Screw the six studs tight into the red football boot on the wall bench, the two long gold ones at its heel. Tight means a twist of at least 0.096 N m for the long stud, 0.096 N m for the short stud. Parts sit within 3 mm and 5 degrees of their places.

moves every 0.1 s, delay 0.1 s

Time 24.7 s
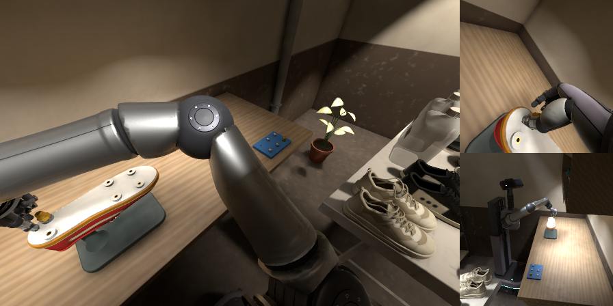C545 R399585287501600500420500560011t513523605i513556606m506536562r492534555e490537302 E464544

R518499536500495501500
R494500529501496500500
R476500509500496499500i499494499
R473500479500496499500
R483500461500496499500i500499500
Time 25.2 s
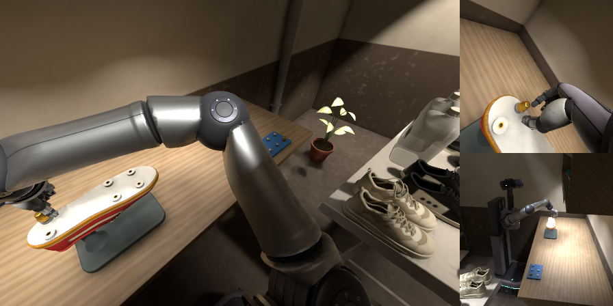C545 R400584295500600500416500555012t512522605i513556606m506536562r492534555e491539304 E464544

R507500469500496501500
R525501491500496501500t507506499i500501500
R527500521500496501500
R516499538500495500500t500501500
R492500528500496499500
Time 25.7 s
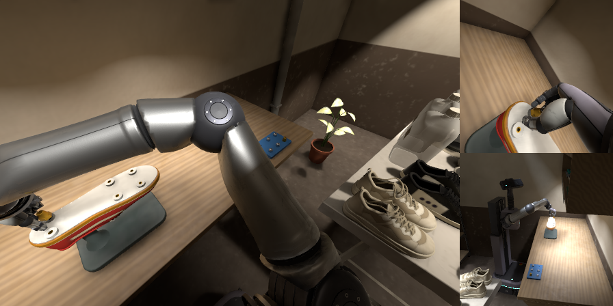C545 R403584290499600500413499550013t513523604i514562606m506536562r492534555e496539307 E464544

R475500505500496499500t499499500i499494499
R474500476500496500500i500498500
R487500460501495500500i500499500
R510499470500495501500t505503500
R526500493500496500500t508506500
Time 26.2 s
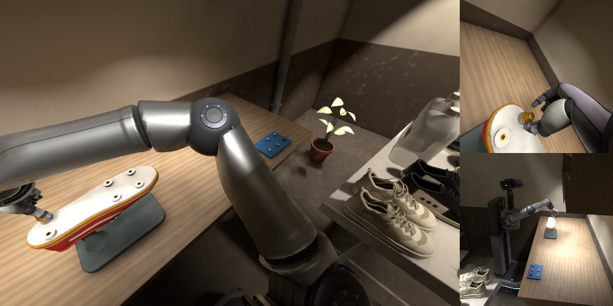C545 R398585289500600500410500545015t509519604i513557606m506536562r492534555e490540304 E464544

R525500523500496500500t503503500
R512499539500496500500t500501500
R489500528500496500500
R475501504500496500500i499494499
R477500474500496500500i500498499
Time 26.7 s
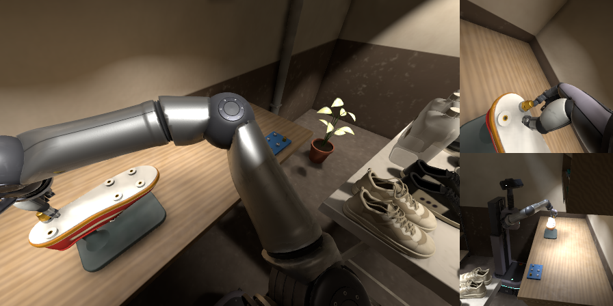C545 R402585296500600500408500540011t513523604i513557606m506536562r492534555e495542308 E464544

R490500459501496500500
R513500471500495500500
R526501495500495500500t508505500i500501500
R522499525500496500500t503502500
R508499540500496500500t501501500
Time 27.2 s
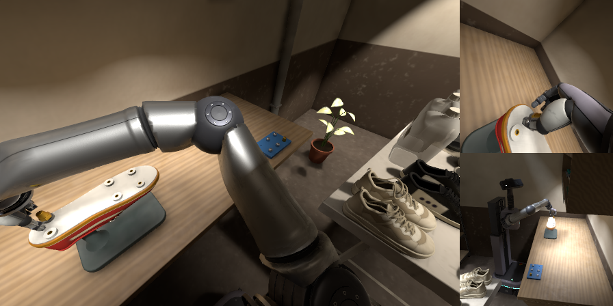C545 R403585288500600500406500534011t513522604i513556605m506536562r492534555e497541309 E464544

R487500527500496499500i499498500
R475501502500496499500t499500500i499495500
R479500472500496500500i500498500
R494499458501496500500
R515500472500495501500t504502500
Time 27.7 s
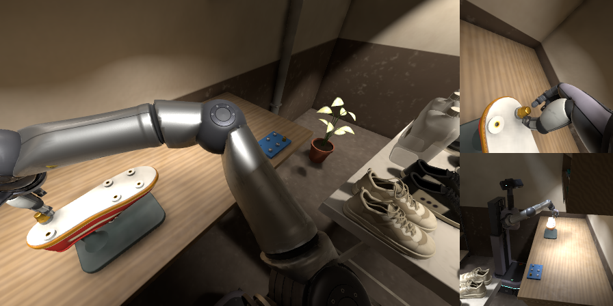C545 R398585292500600500404500529015t506518604i513556605m506536562r492534555e492543307 E464544

R526501498500495500500t508506500
R520500528500496500500t503502500
R504500540500496500500t501501500
R484500525500496500500t499500500
R474501499500496500500
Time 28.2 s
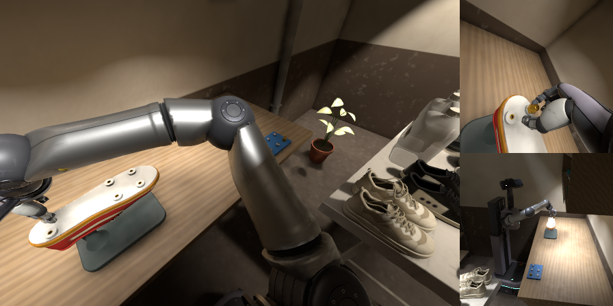C545 R403585295500600500403500523012t513522605i513559606m506536562r492534555e498544312 E464544

R482500470500496500500
R499499458500496500500
R518499474500495500500
R526500500500495500500t508506500
R517500529500496500500t503502500
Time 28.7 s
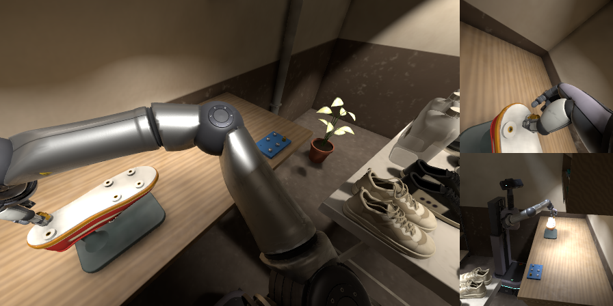C545 R401585287500600500401500517012t511521605i513556605m506536562r492534555e496543310 E464544

R500500540500496500500t501501500
R482500523500496500500
R475502497500496499500i499495499
R485500469500496500500
R502499459501496500500
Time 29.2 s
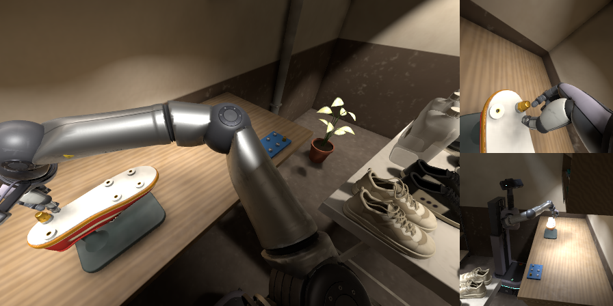C545 R399585294500600499401500511012t512522605i513556605m506536562r492534555e494547310 E464544

R520499476500496501500i500500501
R526499503500495500500t506506499i500501500
R514500530500496500500t501502499
R498500539500495500500
R489501523501496500500i499498500
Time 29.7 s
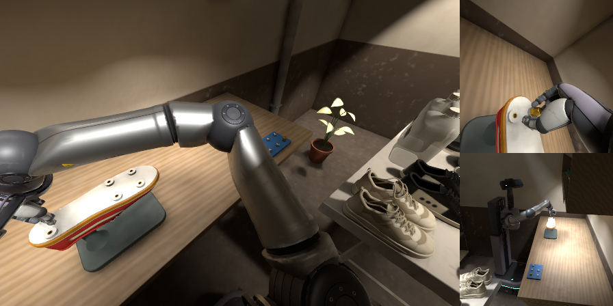C545 R404584291499600500400499505012t513523604i514559606m506536562r492534555e498547314 E464544

R491503501500496499500i499496500
R495500486i500498500
hold
hold
hold
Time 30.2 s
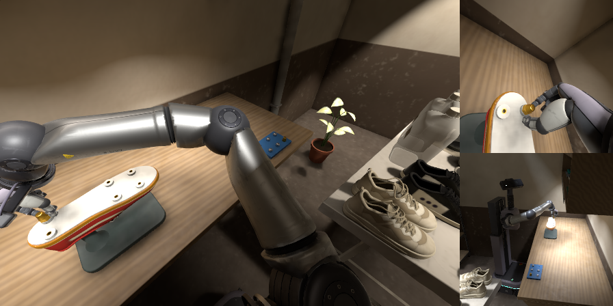C545 R401585292500600500400500501011t513523604i513556605m506536562r492534555e496548313 E464544

hold
R499501498t500502500i500496500
R498502498t500503500i500495500
Ri500495500
Rt500503501i501494500
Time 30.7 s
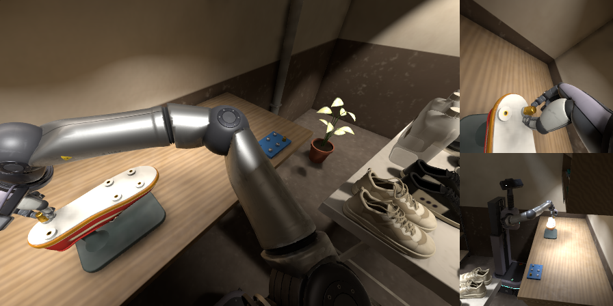C545 R401585292500600500400500501007t513524604i513553606m506536562r492534555e496548313 E464544

Rt500499500i500499499
R500500499500502500500t501510497i502489496m500500499r500500499
R500500499500515500500t502521492i504480491m500500497r500500497
R500500499500529500500t503527488i505475487
R500499499500541500500i505476488m500500497
R500499499500547500500i505476488m500500497r500500498
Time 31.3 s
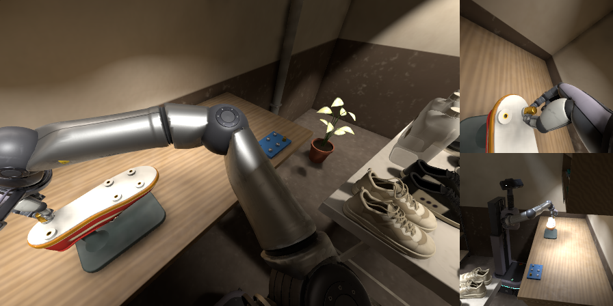C545 R401586292500600500402500517004t512526604i513549605m506536560r492534553e495544310 E464544

R500499499501550501500r500500498
R501499500501550501500t508526489m500500497r500500498
R501499500501547501500
R501499500500543500500t512526489m500500497r500500498
R501499500500536500500
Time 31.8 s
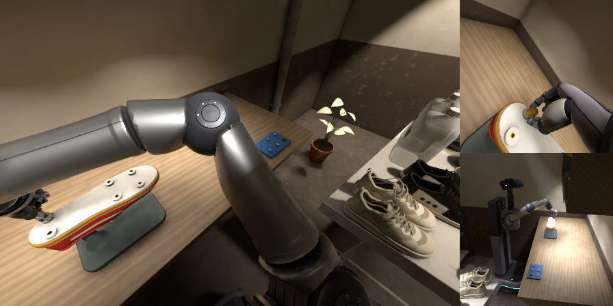C545 R401586292500600500431500572003t505527603i514548604m506537556r492534550e489536299 E464544

R502499500500529500500
R502499500501522500500t516526489i504478489m500501498r500501498
R502499499500517500500
R502499499500513500500
R502499499500511500500t519526489r499501499
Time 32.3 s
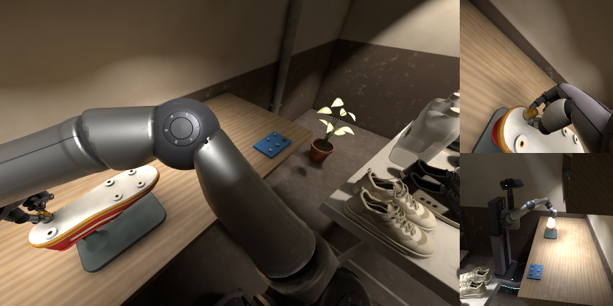C545 R401586292500600500459500591003t504527603i514548604m506538553r492535548e483535292 E464544

hold
Rt520527488i503479490
hold
Rt521527487
hold
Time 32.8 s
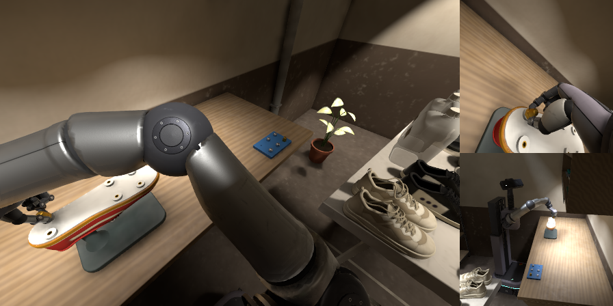C545 R401586292500600501466499594003t504527603i516548605m506538553r491536547e482535291 E464544

Ri503478489
Rt514521493i501481491
R501498499t506507499i500494498
Rt501500500i501501500
R502497499t501498500i501502500
R501496499t501497500i500503500
R501493499t501496500i500504500
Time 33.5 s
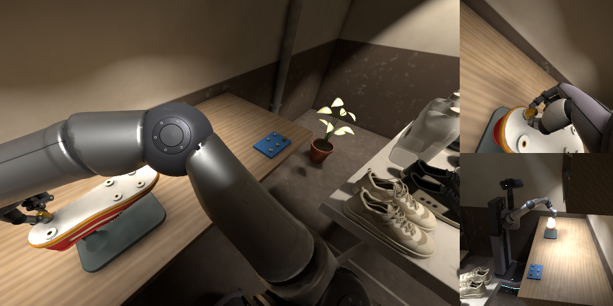C545 R401585292500600500466500594006t503526603i516551605m506538553r491536547e482535291 E464544

R502489500t505492501i499509500m500499504r500499504
R505480502500502500500t506494501i497509500m500498506
R512473507500505500500t506496501i497506500m500499507r500500505
R527472517500508500500t505499501m499500505r501499505
R542476527500510500500m499501504
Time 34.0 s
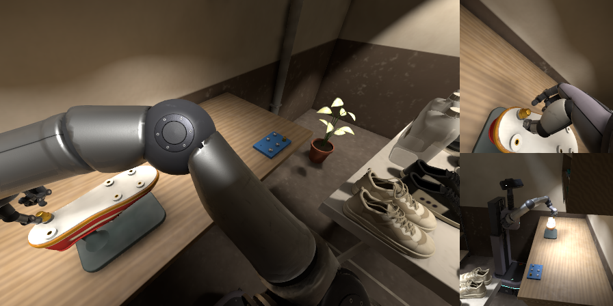C545 R403579293500600500469500595017t510518604i513560605m506536559r491535552e485532291 E464544

R555484536500512500500
R561491541500512500500r500500501
R564497542500513499500r500500501
R564501542500512499500
R564504542500513499500e556502527
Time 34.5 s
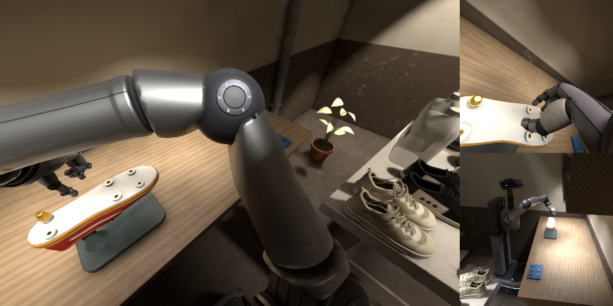C545 R423574307499600500484500599017t512518605i513560605m505537562r492534555e504527301 E464544

R564505542500513500500
R564507542500513500500
R564507541500513499500
R564508541500512499500
R563509541500512499500
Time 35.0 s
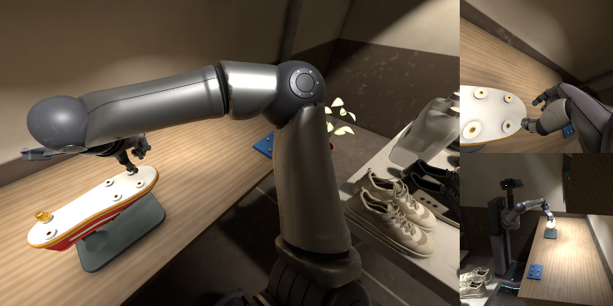C545 R448577323499600500501500600017t512518605i513560605m505537562r492534555e526530309 E464544

R563511541500512499500
R563511541500513499500
R563512541500513500500
R562512541500513500500
R562514541500513500500
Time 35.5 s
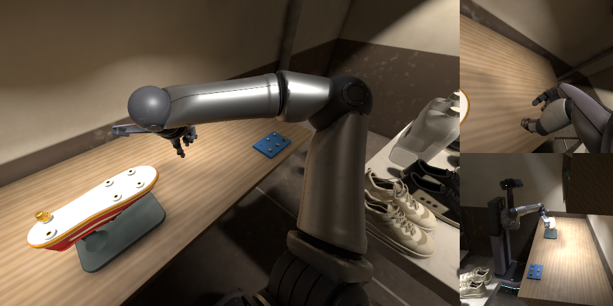C545 R473581339500600500517500599017t512518605i513560605m505537562r492534555e547538311 E464544

R562514541500513499500
R562515541500513499500
R562515541500512499500e540537497
R562516540500512499500
R562517540500512499500
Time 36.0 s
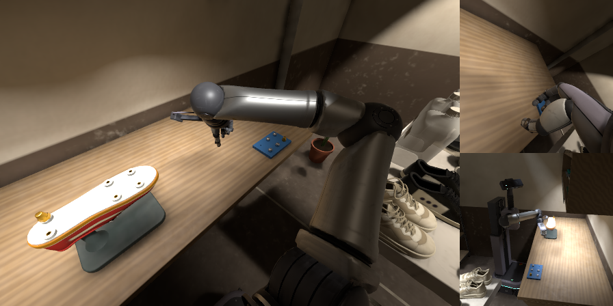C545 R497586355500600500533500594017t512518605i513560605m505537562r492534555e563551310 E464544

R562517541501513500500
R562518541501513500500
R562519541501513500500
R562520540500513499500
R561521540500513499500
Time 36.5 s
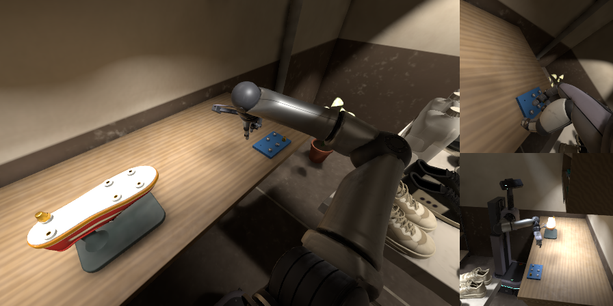C545 R521593371499600500549501587017t512518605i513560605m505537562r492534555e572563307 E464544

R561522540500512499500
R560524540500512499500
R560525539501512499500
R556527537501513499500
R552527534501513500500
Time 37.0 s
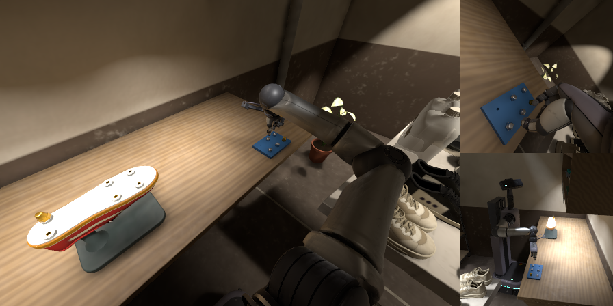C545 R544602386500600499562501578017t512518605i513560605m505537562r492534555e575567306 E464544

R542527528501511500500
R532523521501509500500
R520516513
hold
hold
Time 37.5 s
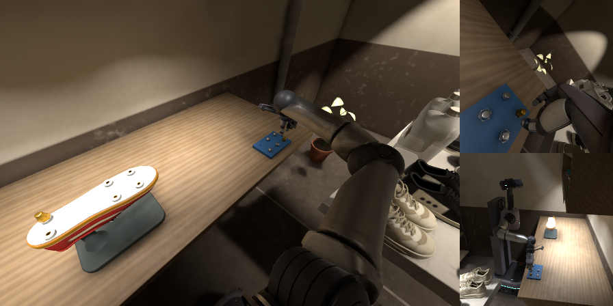C545 R559612395500600499572501570017t512518605i513560605m505537562r492534555e572567308 E464544

hold
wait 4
R498499499500501500500
hold
hold
hold
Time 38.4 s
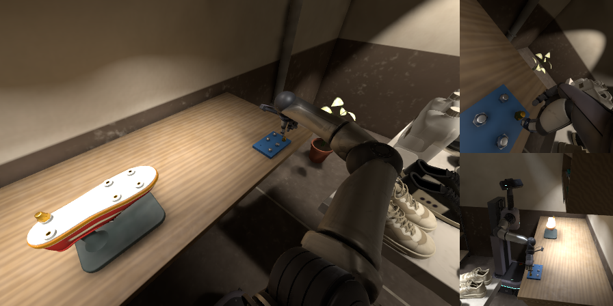C545 R559612396500600500573500569017t512518605i513560605m505537562r492534555e572567309 E464544

hold
R500508499
R501516499
R501522499
R501521499
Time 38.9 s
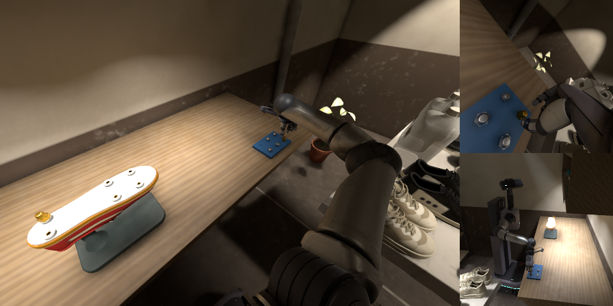C545 R559616395500600500573500569017t512518605i513560605m505537562r492534555e572567309 E464544

R500519499
R500515499
R500510499
hold
hold
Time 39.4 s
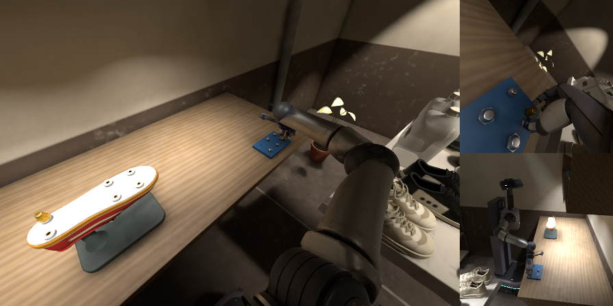C545 R560622396500600500573500569017t512518605i513560605m505537562r492534555e572568309 E464544

hold
R499501499500501500500t500504500i499497500
R499501499500502500500t500505500i499496500
Ri500496500
Rt500505500i500495500
Rt500505500i500495500
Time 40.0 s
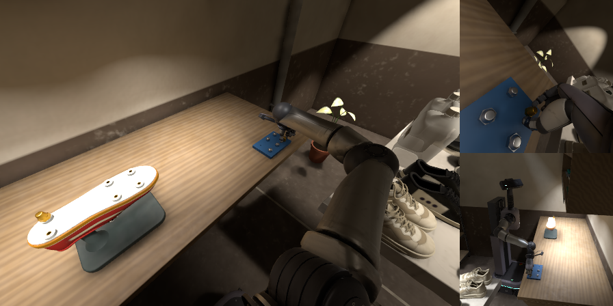C545 R560622396500600500574500568012t512522605i512558605m505537562r492534555e572568309 E464544

Ri500495500
Rt501505500i501494500
R500501499t500505500i501493500
Rt500500499i501493500
Rt500502499i500495499
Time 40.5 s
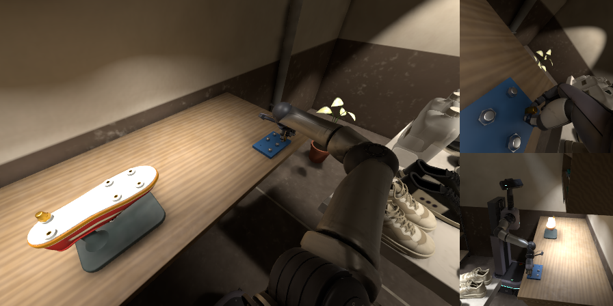C545 R560621396500600501574500568006t512527605i513554606m505537562r492534555e572568309 E464544

Rt501506498i501493498
Rt501512497i501490496m500500498r500500498
Rt501514496i502488496m500500497
Ri502488496r500500497
R499501499499499500500m500500497
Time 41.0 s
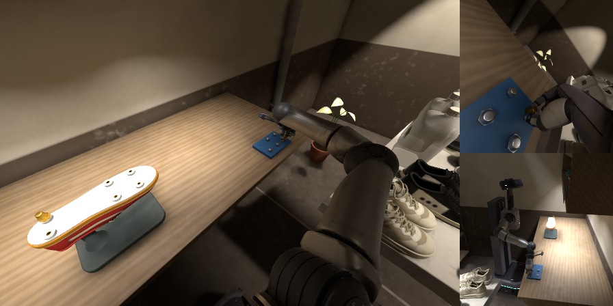C545 R560622396500600500574500567004t512528604i513552606m505537560r492534553e572568309 E464544

Rr500500498
Rm500500497r500500498
R499501499500499500500
Rm500500497r500500498
hold
Rm500500498r500500498
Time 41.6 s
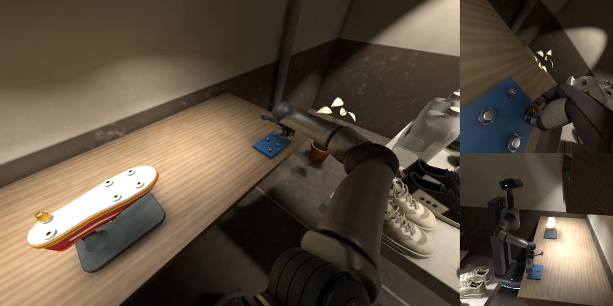C545 R560622396500600500573500568004t512528604i513552606m505537556r492534550e572568309 E464544

R499500499t502512496m500500498r500501498
R500495499
R499489499
R494478496500496500500
R487469490500492500500m500501499r499501499
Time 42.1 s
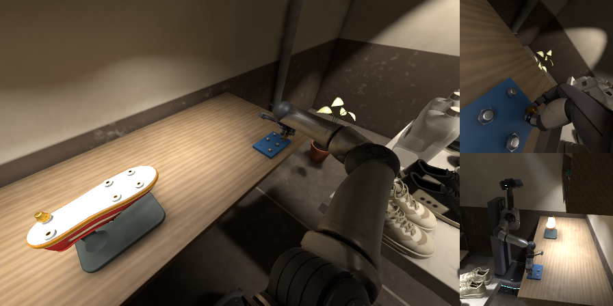C545 R559619395500600500572500569004t513528604i513552606m505537554r492535548e572568308 E464544

R475463480500487500500
R463461471500483500500
R453462464500481500500
R447464460500479500500
R445467458500479499500
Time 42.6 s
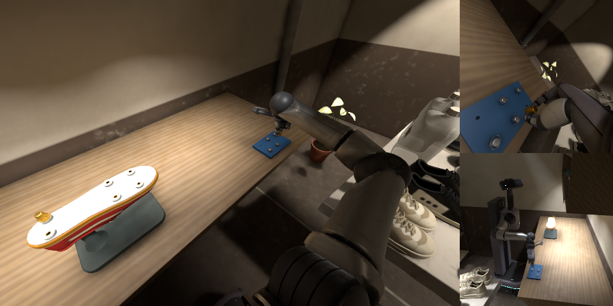C545 R546606385500600500557500583005t513528604i513552606m505538553r491536547e577571304 E464544

R443470456500478500500
R442472455499478500500
R441474455499478500500
R441475455499479500500
R440477454499479500500
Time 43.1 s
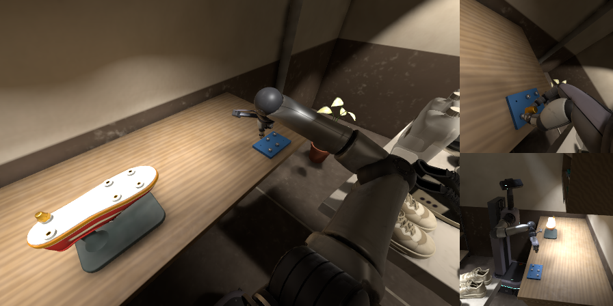C545 R524595369500600500531500595005t513528604i513552606m505538553r491536547e577569304 E464544

R440478454500479500500
R440479454500478500500
R439479454500478500500
R439480454499478500500e479467508
R439481453499479500500
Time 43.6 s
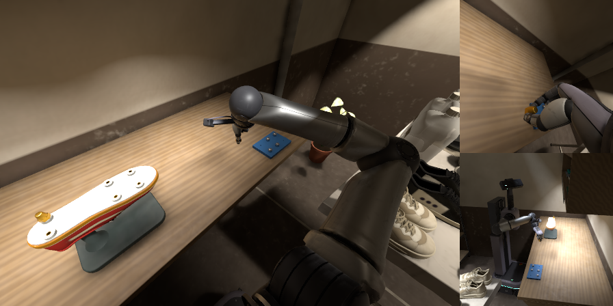C545 R501587353500600501503499600005t513528604i513552606m505538553r491536547e572558307 E464544

R439483453499478500500
R439483453499478501500
R439484453499478501500
R438484453499479501500
R438485453499479500500
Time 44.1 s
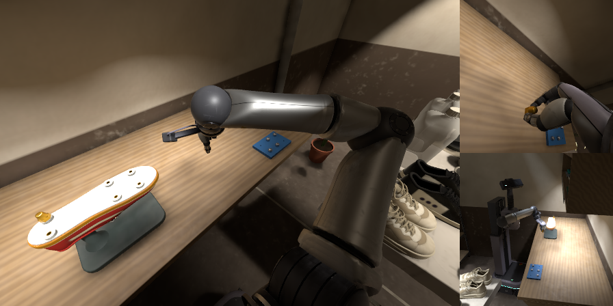C545 R478580336500600501475500597005t513528604i513552606m505538553r491536547e560544309 E464544

R438486453499479500500
R438487453500478500500
R438488453500478501500
R438489453500478501500
R437489453499478501500t500512497i502487496
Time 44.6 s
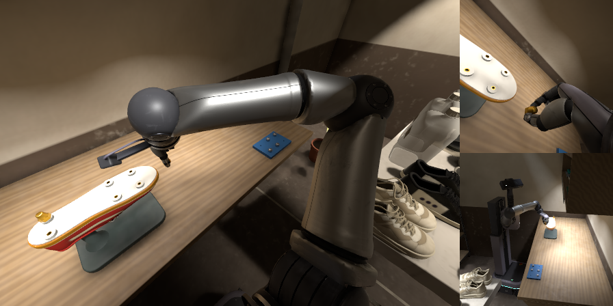C545 R455575318500600501449500586005t513528604i513552606m505538553r491536547e542532308 E464544

R437491453499478500500
R437492452499478500500
R438495452500479501500
R438497452500479501500
R439500453500479501500
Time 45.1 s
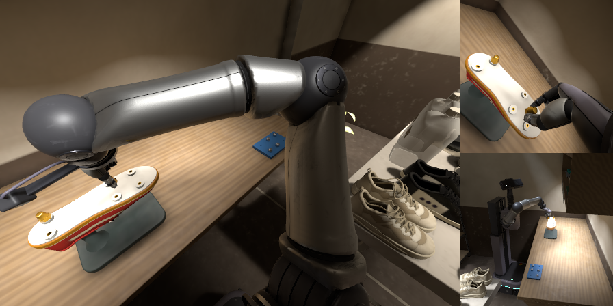C545 R431573301500600500427500568005t512527605i513552606m505538553r491536547e521527306 E464544

R441504455500478501500
R445508458499479501500
R454513465499481501500
R465515472500484501500
R478513482
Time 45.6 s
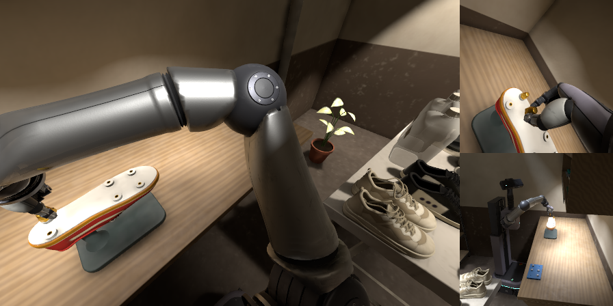C545 R411576286500600500411500547005t512527605i513552606m505538553r491536547e503529303 E464544

R489507490500494500500
hold
hold
hold
R500500499500500501500
hold
